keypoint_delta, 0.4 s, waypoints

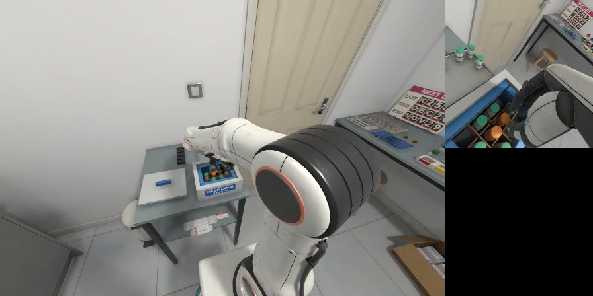R -8 585 519, -7 100 3, 85 4 52, 22, tips 21 45 177, 34 89 178, 9 88 178, -15 60 83, -31 58 75. Base. Camera 710, 0 65 76, 100 0 0

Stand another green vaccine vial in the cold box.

R454468634511503489507500509t500499500i500501500m500501500r500497511l501499506 B500500500
